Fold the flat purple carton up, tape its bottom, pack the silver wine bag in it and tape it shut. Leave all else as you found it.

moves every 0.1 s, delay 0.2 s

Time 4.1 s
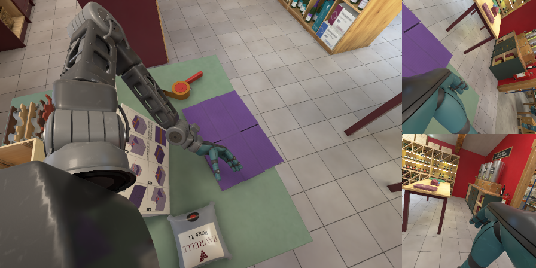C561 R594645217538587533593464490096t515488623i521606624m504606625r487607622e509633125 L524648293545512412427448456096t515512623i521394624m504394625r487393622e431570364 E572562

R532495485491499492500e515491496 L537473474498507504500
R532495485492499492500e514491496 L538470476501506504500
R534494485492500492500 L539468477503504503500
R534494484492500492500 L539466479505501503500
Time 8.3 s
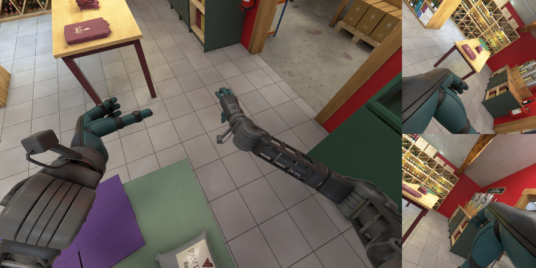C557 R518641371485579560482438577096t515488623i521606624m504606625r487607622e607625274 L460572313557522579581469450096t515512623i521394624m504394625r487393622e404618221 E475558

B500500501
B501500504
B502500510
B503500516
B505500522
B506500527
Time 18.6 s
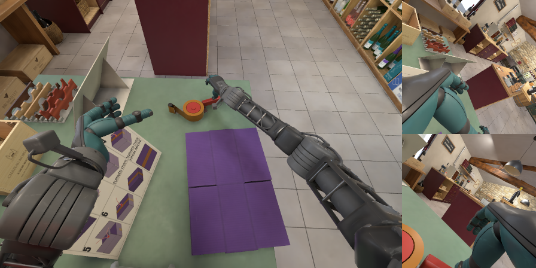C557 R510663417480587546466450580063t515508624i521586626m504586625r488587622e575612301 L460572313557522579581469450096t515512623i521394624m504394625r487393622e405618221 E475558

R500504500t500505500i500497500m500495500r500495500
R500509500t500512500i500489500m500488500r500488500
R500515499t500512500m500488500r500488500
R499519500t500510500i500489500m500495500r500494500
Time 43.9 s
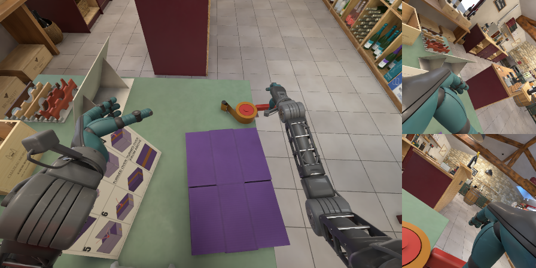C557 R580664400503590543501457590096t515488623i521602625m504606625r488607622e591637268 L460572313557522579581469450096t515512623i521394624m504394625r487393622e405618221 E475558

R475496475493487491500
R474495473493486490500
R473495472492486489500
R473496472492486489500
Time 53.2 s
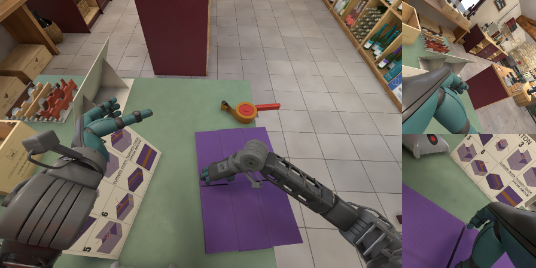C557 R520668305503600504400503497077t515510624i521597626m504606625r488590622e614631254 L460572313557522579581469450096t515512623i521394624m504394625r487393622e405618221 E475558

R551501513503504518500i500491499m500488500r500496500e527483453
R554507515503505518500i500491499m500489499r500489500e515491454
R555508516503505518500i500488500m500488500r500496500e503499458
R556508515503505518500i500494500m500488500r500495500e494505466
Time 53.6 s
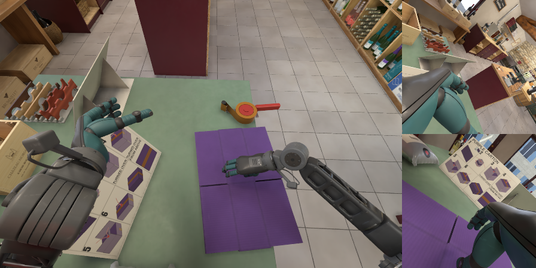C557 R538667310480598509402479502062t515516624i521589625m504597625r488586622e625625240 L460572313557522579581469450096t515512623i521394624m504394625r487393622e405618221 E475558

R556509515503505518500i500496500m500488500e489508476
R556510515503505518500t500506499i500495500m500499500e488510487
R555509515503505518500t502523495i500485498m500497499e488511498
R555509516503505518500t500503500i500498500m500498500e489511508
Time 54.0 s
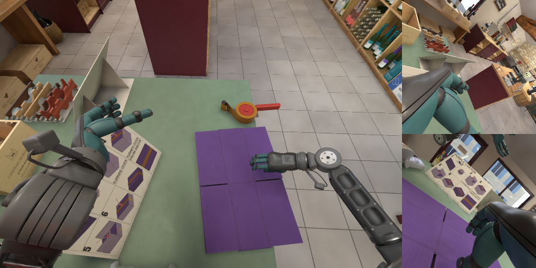C557 R564670317452586516414451509048t515517624i521578625m504582625r488579622e622627224 L460572313557522579581469450096t515512623i521394624m504394625r487393622e405618221 E475558

R554509515503505517500t500493501i500504500m500494500e491509517
R550511514503505517500i500508501e492508523
R543512513503505517500
R529515510503504517500
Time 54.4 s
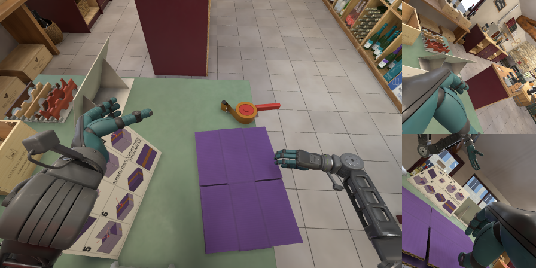C557 R584673322435572524428431512042t515521624i521576625m504579625r488579622e619630228 L460572313557522579581469450096t515512623i521394624m504394625r487393622e405618221 E475558

R515518507503504518500
R503521505502504518500
R496522504502505517500
R493520503502504516500
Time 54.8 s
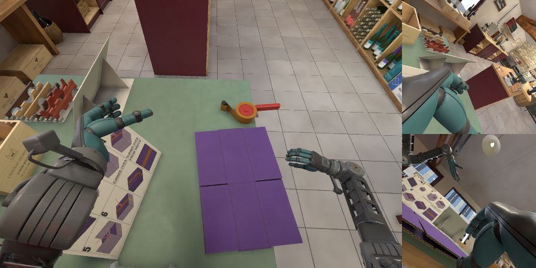C557 R594679326420551532450414512047t515516624i521578625m504578625r488579622e614634240 L460572313557522579581469450096t515512623i521394624m504394625r487393622e405618221 E475558

R491518502502503516500
R488516503502502513500e487491548
R495511503501502507500e493482551
R505504502500502502500e497485535
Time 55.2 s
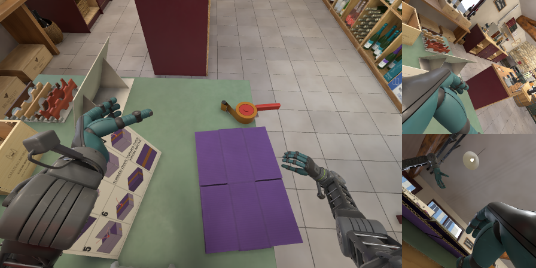C557 R590686327412528539474404511047t515516624i521578625m504578625r488579622e605636255 L460572313557522579581469451096t515512623i521394624m504394625r487393622e405618221 E475558

R507501500e499494513
Re500499502
hold
R499500501500500499500
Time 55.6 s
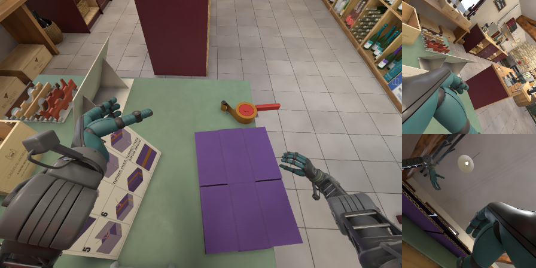C557 R590687327412524541478403511047t515516624i521578625m504578625r488579622e603631270 L460572313557522579581469450096t515512623i521394624m504394625r487393622e405618221 E475558

Re500500499
hold
hold
hold
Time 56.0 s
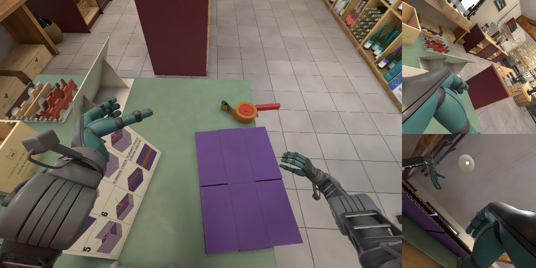C557 R590688327412525541478403511047t515516624i521578625m504578625r488579622e603631269 L460572313557522579581469450096t515512623i521394624m504394625r487393622e405618221 E475558

R495498500
R490495500
R486496500500500501500
R483498508
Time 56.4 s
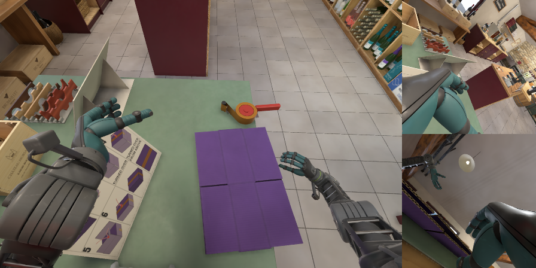C557 R588687328412525540477403511047t515516624i521578625m504578625r488579622e605635260 L460572313557522579581469450096t515512623i521394624m504394625r487393622e405618221 E475558

R479500514
R478502514
R480504510
R485503509
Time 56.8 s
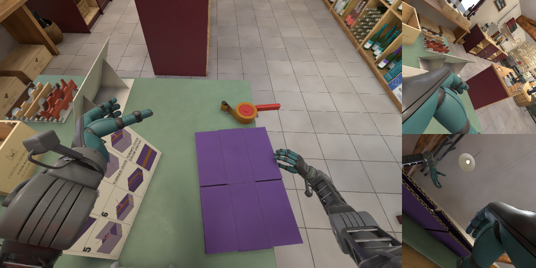C557 R581687331412524541478403510047t515516624i521578625m504578625r488579622e603636258 L460572313557522579581469450096t515512623i521394624m504394625r487393622e405618221 E475558

R491502507
hold
hold
hold
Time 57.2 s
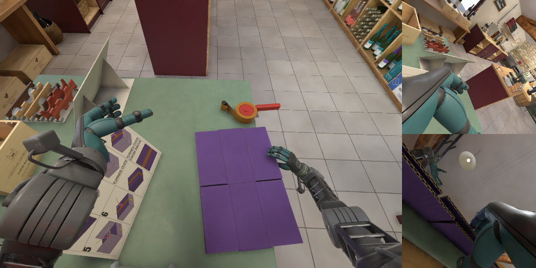C557 R575688335412524541478403510047t515516624i521578625m504578625r488579622e599637262 L460572313557522579581469450096t515512623i521394624m504394625r487393622e405618221 E475558

hold
Rt500506500i500495500m500495500r500495500
hold
R500500500t500506500i500495500r500494500
Rt500504500i500495500m500495500r500494500
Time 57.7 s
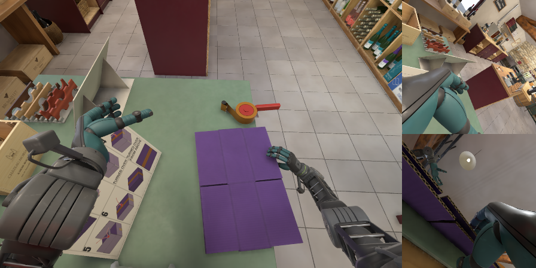C557 R575688335412524541478403510045t515517624i521577625m504577625r488578622e599637262 L460572313557522579581469450096t515512623i521394624m504394625r487393622e405618221 E475558

Rt500504500i500495500r500494500
Rt500504500i500495500m500495500r500494500
Rt500504500i500495500m500495500r500494500
Rt500504500i500495500m500495500r500494500
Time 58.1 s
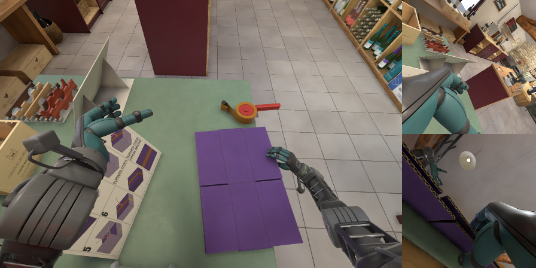C557 R575688335412524541478403510031t515524624i521569625m504570625r488569622e599637262 L460572313557522579581469450096t515512623i521394624m504394625r487393622e405618221 E475558

Rt499504500i500495500m500495500r500494500
Rt499505500i500498500m500495500r500494499
Rt500505500i500501500m500495500r500494499
Rt500505500m500495500r500494500
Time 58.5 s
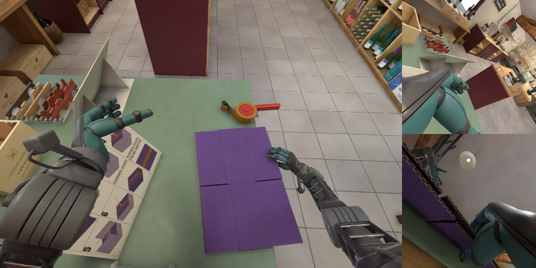C557 R575688335412524541478403510021t515528624i521564626m504564625r488562622e599637262 L460572313557522579581469450096t515512623i521394624m504394625r487393622e405618221 E475558

Rt500505500m500495500
Rt500505500m500501500r500501500
Rt500505500m500501500
Rt501506498i500496499m500496498r500497499
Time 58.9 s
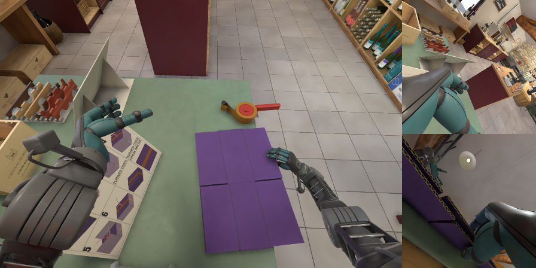C557 R575688335412524541478403510014t515534625i521565626m504560626r488558623e599637262 L460572313557522579581469450096t515512623i521394624m504394625r487393622e405618221 E475558

Rt502520492i499487496m500490496r500495498
Rt504533483i499480493m501486494r501493497
Rt505537479i499480492m501485493r501492497
Rt505537479r501493497
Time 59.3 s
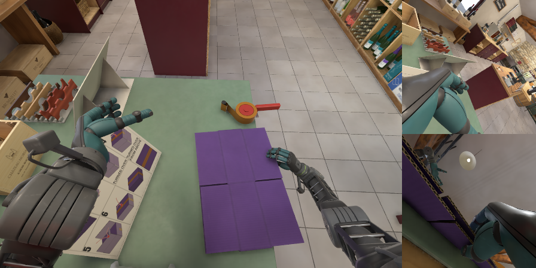C557 R575688335412524541478403510008t515537624i521561624m504560625r487558622e599637262 L460572313557522579581469450096t515512623i521394624m504394625r487393622e405618221 E475558

Rr500494498
hold
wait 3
Re496502500
hold
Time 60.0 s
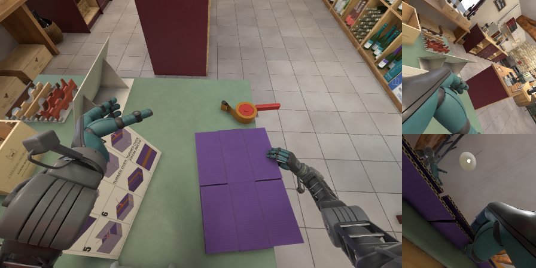C557 R575688335412524541478403510007t515538624i520560624m504559625r487558622e599637262 L460572313557522579581469450096t515512623i521394624m504394625r487393622e405618221 E475558

hold
hold
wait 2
Re495503500
R501501500
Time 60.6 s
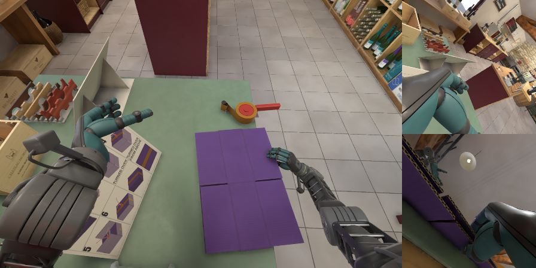C557 R575688335412524541478403510007t515538624i520560624m504559625r487558622e597637263 L460572313557522579581469450096t515512623i521394624m504394625r487393622e405618221 E475558

Re493503500
hold
hold
hold
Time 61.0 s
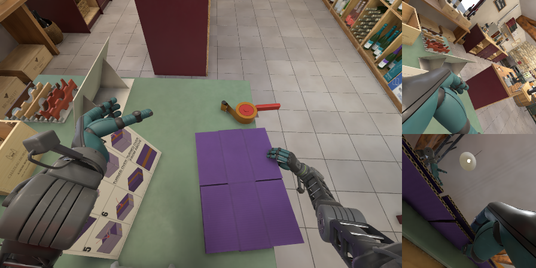C557 R575688335412524541478403510007t515538624i520560624m504559625r487558622e595638263 L460572313557522579581469450096t515512623i521394624m504394625r487393622e405618221 E475558

R499494500500500499500
R497486499501500497500
R495475498503500496500e495514463
R493465498504500495500
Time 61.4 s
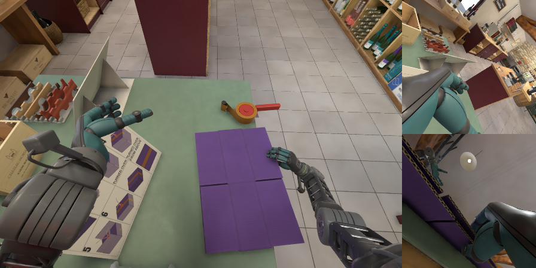C557 R575686335412525541477403509007t515538624i520560624m504559625r487558622e595639261 L460572313557522579581469450096t515512623i521394624m504394625r487393622e405618221 E475558

R491458499505499494500
R490454498505499493500
R487453497505499492500t504536480i500481492m501485493r501493497
R484453497505500491500
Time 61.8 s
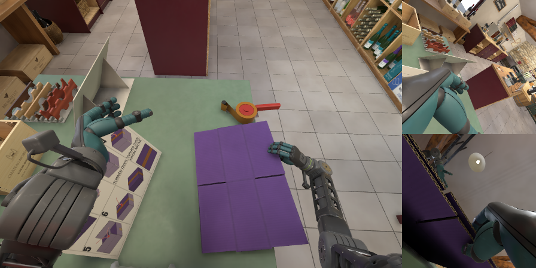C557 R572671335414530542468405503006t515539623i520560624m504559625r487558622e593644245 L460572313557522579581469450096t515512623i521394624m504394625r487393622e405618221 E475558

R478453496503500488500
R473453496502501486500e508497478
R470454495502501484500
R469454494502501482500
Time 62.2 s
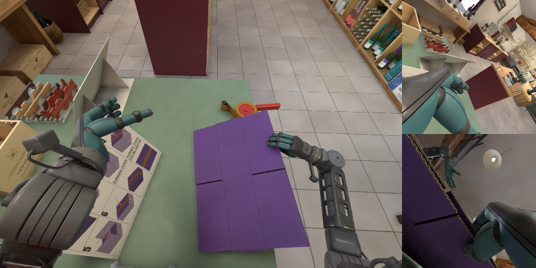C557 R565652334421542544452412497006t515539623i520560625m505560626r487559622e594644234 L460572313557522579581469450096t515512623i521394624m504394625r487393622e405618221 E475558

R467454494501501482500
R467455495501502482500
R468459496500504483500t504534481i500480491
R468463497500506484500
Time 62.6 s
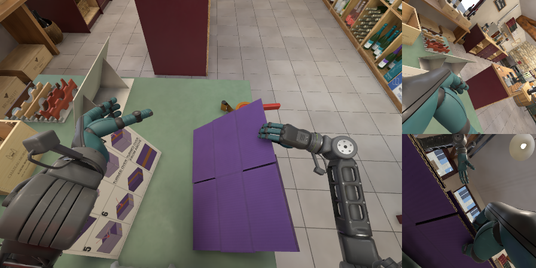C557 R552633332436562546429429497006t515539623i520561625m505560626r487559622e600642229 L460572313557522579581469450096t515512623i521394624m504394625r487393622e405618221 E475558

R467468498499508484500
R467470499498509484500
R467470499498509484500e514484549
R468471500499510485500e505482558
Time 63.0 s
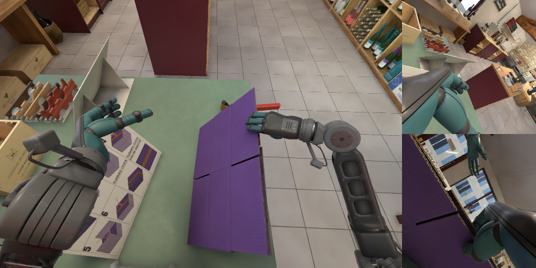C557 R539618332459576551413450505006t515539623i519561625m505560626r487558622e611636236 L460572313557522579581469450096t515512623i521394624m504394625r487393622e405618221 E475558

R470473501499511486500e499478563
R474475503498512486500e493474566
R483480507497513488500
R491486511497515491500
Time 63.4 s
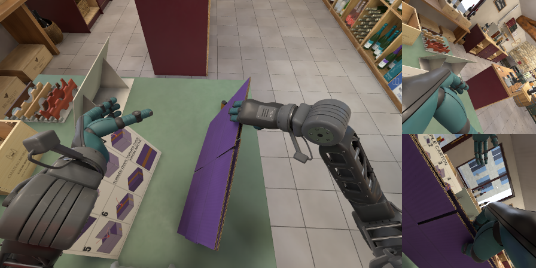C557 R525605332489584553406475521006t516539623i519561625m505559626r487557621e614625268 L460572313557522579581469451096t515512623i521394624m504394625r487393622e405618221 E475558

R497492514496517494500t502534481i501479490r501496499
R500495516496518495500
R502496517496518496500
R502496518497518496500
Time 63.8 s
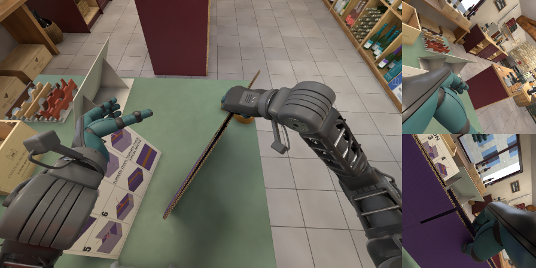C557 R523601337509587549410486541006t517539623i520561625m505559625r488556621e608618282 L460572313557522579581469451096t515512623i521394624m504394625r487393622e405618221 E475558

R502497518497518495500t500533481
R502497517496518495500
R502497517496518495500
R502497517496518495500
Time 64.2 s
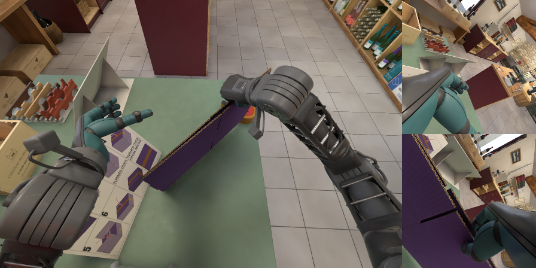C557 R525600344528587540424496565006t517539623i520561625m505559625r488556621e600614291 L460572313557522579581469450096t515512623i521394624m504394625r487393622e405618221 E475558

R502500515497515496500
R502503511498511498500
R501505506499506499500
R500506503
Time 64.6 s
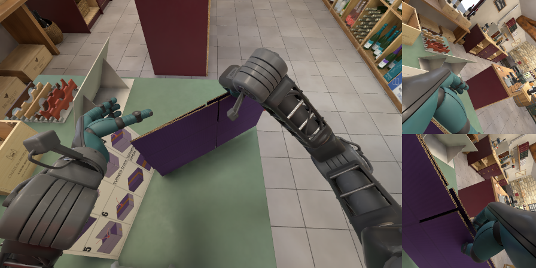C557 R526600350543587525443505582006t517539623i520561625m505559625r488556621e589610299 L460572313557522579581469450096t515512623i521394624m504394625r487393622e405618221 E475558

R500504501500501500500
Rt499533482m500485492r500495498
hold
hold
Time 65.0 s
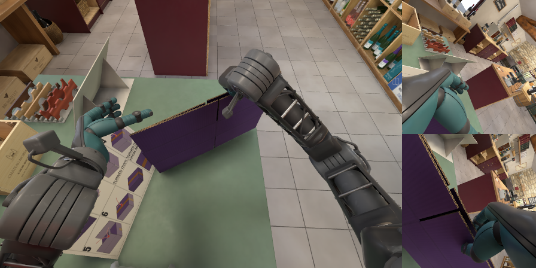C557 R527602351544586524445505583006t517539623i520561625m505559626r488557621e589610299 L460572313557522579581469450096t515512623i521394624m504394625r487393622e405618221 E475558

R500500500
R500502500
R500505500
R500506500
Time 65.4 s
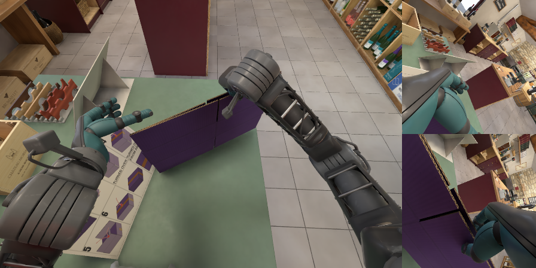C557 R527602351544586524445505583006t516539623i520561625m504559625r487556621e589610299 L460572313557522579581469450096t515512623i521394624m504394625r487393622e405618221 E475558

R500505500
R500505500
R500506500t498532483i500478490
R500506500
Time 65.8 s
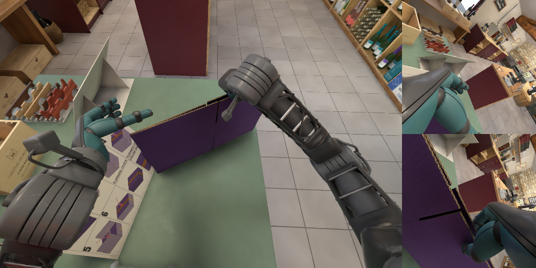C557 R527605351544587524445505583006t516539623i520561624m504559625r487556621e590611298 L460572313557522579581469450096t515512623i521394624m504394625r487393622e405618221 E475558

R499505500
R500500500t498534482i496482492
Rt500536481i495486494
hold
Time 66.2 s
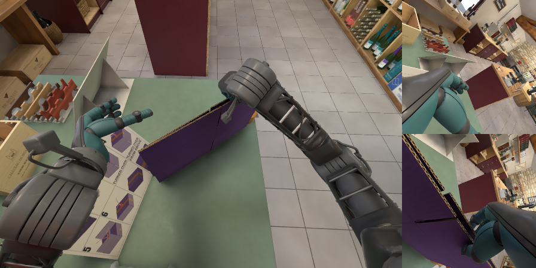C557 R527606351544586524445505583007t515536624i525558624m504558625r487557621e591612297 L460572313557522579581469450096t515512623i521394624m504394625r487393622e405618221 E475558

R499499500i498483493
hold
R500499500
hold
